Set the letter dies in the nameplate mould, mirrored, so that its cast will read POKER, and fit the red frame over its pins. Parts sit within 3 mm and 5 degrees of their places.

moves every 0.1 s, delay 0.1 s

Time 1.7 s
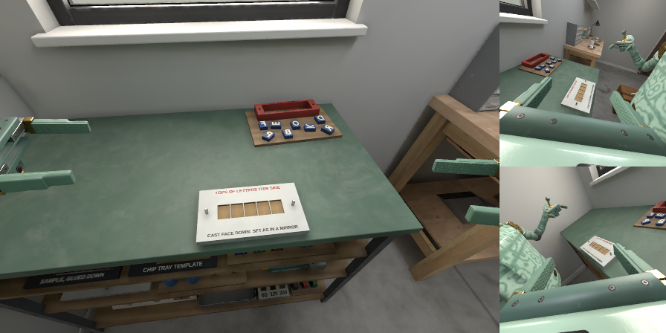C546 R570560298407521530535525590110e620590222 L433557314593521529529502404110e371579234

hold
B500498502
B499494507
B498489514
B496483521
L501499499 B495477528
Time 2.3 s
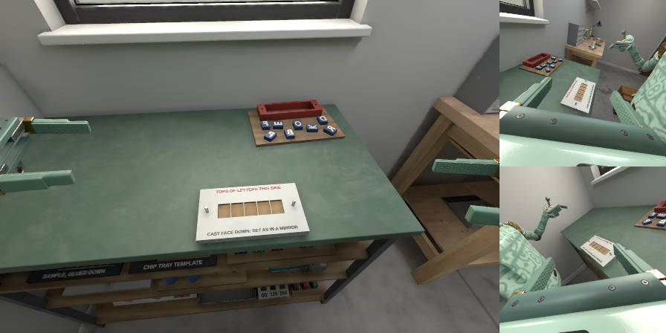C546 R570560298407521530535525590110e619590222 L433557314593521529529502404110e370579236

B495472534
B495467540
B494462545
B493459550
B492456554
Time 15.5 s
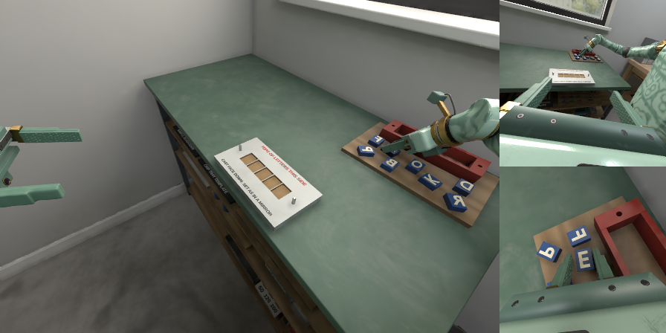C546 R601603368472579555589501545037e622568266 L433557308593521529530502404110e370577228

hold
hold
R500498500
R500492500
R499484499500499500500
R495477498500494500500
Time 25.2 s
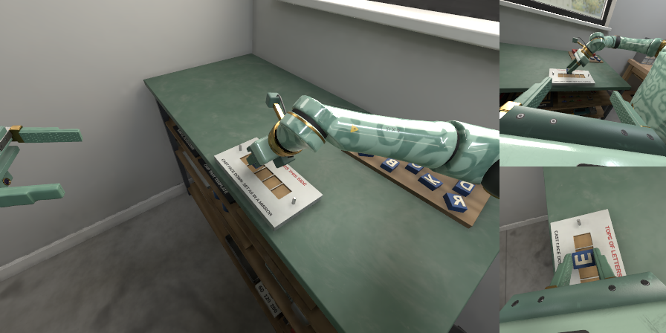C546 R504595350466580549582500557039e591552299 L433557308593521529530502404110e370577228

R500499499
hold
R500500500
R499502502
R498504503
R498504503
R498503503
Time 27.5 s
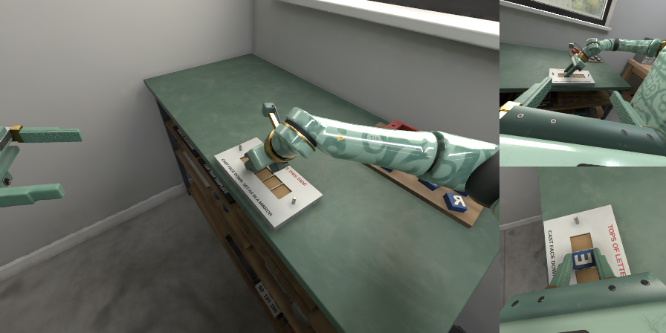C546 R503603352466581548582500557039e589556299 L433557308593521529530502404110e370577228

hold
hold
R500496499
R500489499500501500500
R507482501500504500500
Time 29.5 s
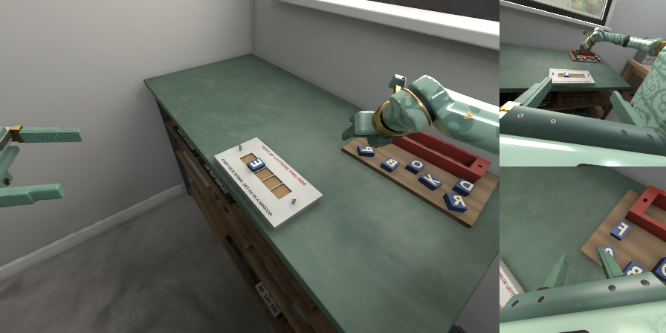C546 R574592365503580560600500495056e620548277 L433557308593521529530502404110e370577228

R520504504500506500500
R509504502
R502502500
R500501499
hold
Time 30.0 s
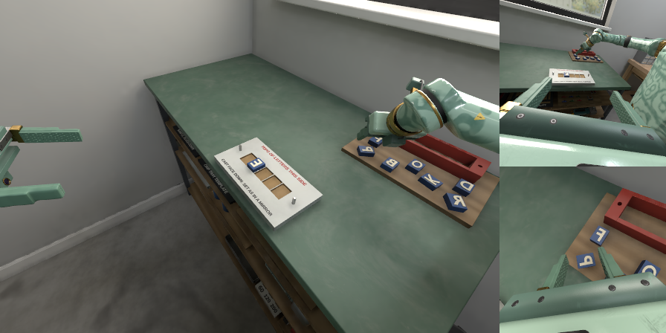C546 R584594367508580560599500487056e622549275 L433557308593521529530502404110e370577228

hold
R500500500
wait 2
R500506500500500500491
R500514500
R500517500
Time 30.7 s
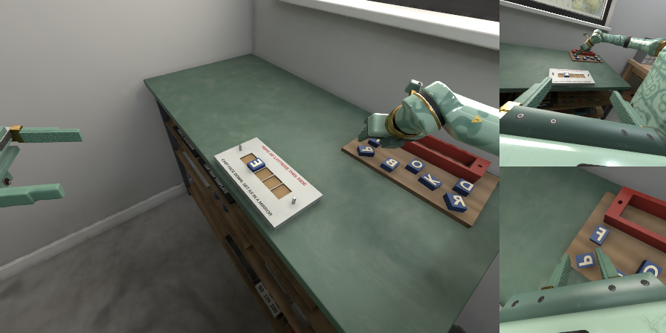C546 R584596367508580560599500487047e621549275 L433557308593521529530502404110e370577228

R500515500
R500511500
R500508500
R500505500
R500503499
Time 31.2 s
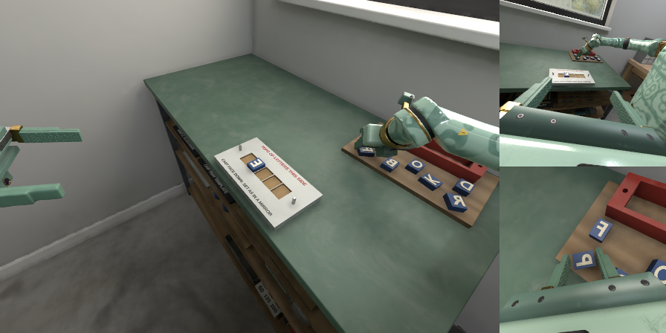C546 R584603368508580560599500487047e621552275 L433557308593521529530502404110e370577228

R500501499
hold
R500500500500501500487
hold
hold
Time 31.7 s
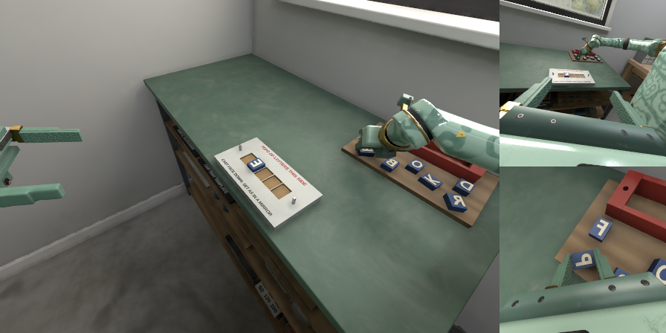C546 R584603368509580560599500486039e621553276 L433557308593521529530502404110e370577228

hold
R500498499
R500492499
R499484499500499500500
R492476495500495500500
R483472491500491500500
R470476483500488499500
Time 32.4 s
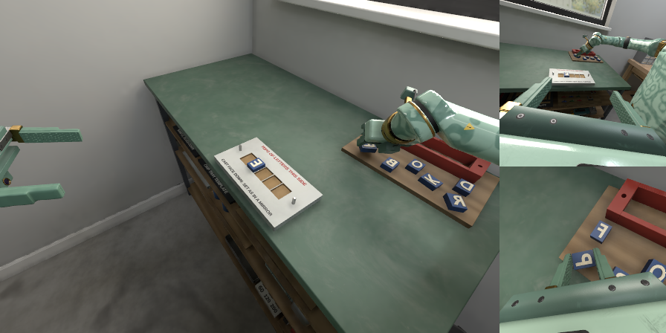C546 R581596366506580560600500491039e622549275 L433557308593521529530502404110e370577228

R459483477500486500500e501491500
R453491474500485500500
R451495474500485500500
R451499473500485500500
R452500473500485501500
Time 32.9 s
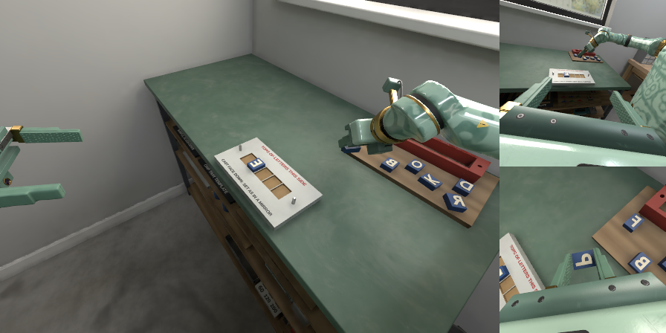C546 R561590356492579560599499514039e621547276 L433557308593521529529502404110e370577228

R452500473499485501500
R452500473499486500500
R451501473500486500500e485500517
R452502473500485500500
R457504475500486500500
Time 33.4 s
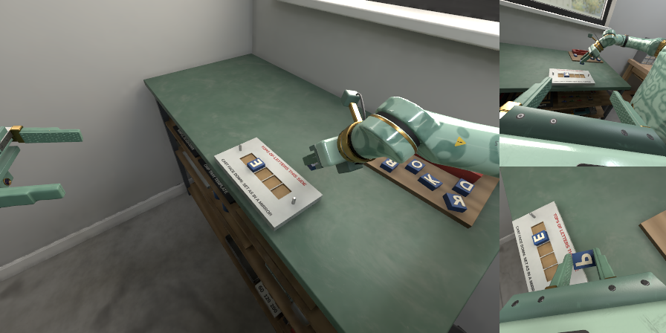C546 R533590340475579555591500542039e613548285 L433557308593521529530502404110e370577228

R464507478500488501500
R473510484500491501500
R483511490500495500500
R492509495500498500500
R498506498
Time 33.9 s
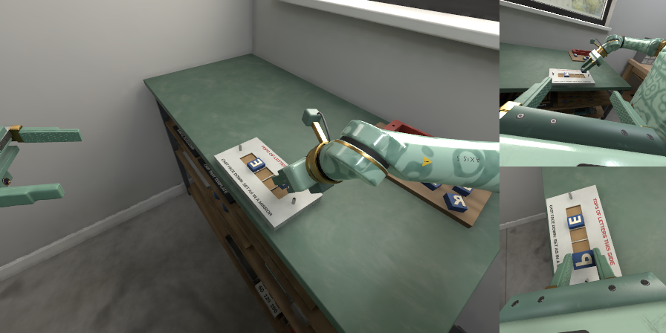C546 R518594331466580550583500556039e607552289 L433557308593521529530502404110e370577228

R501503500
R501501500
hold
hold
R500501500
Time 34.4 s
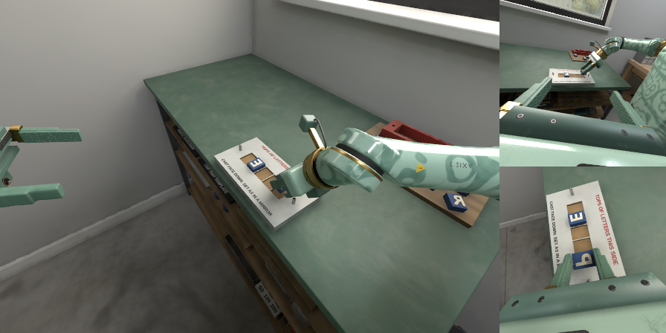C546 R518596331466580550583500556039e607553289 L433557308593521529530502404110e370577228

R500503500499499500500
R500505500
R500505500
R500505500
R500505500
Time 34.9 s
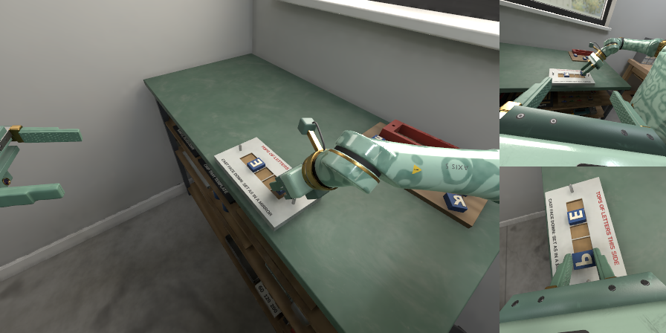C546 R517598331465580549582500557039e607554289 L433557308593521529530502404110e370577228

R500506500
R500506500
R500505500
R500505500
R500505500
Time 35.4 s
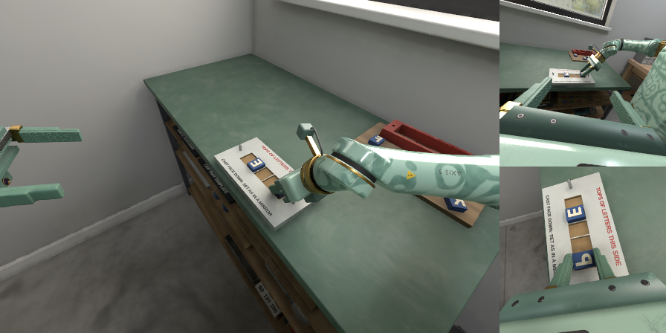C546 R517601332465580549582500557039e607556288 L433557308593521529530502404110e370577228

R501504499
R501504500
hold
hold
hold
R500501500499500499500
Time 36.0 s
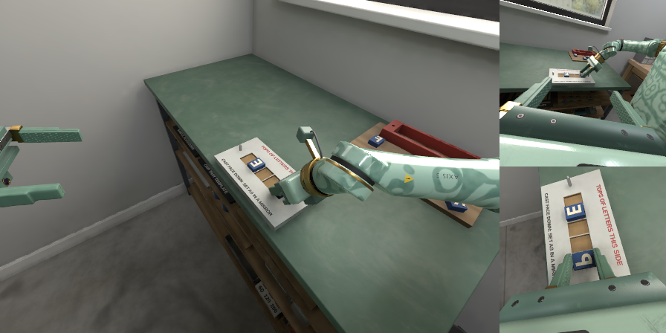C546 R517603332465580549582501557039e607557288 L433557308593521529530502404110e370577228

R500502500497500498500
R500502500495500497500
R501502500496500497500
hold
R501502499
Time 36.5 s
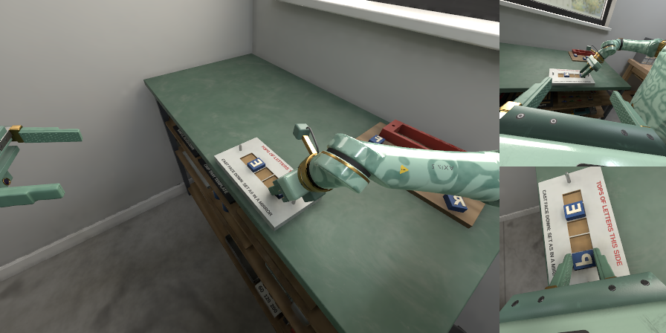C546 R517602332468583546582501557039e606555290 L433557308593521529530502404110e370577228

hold
R500500500500500500500
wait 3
R500500500500500500510
R500500500500500500507
hold
hold
R500498499
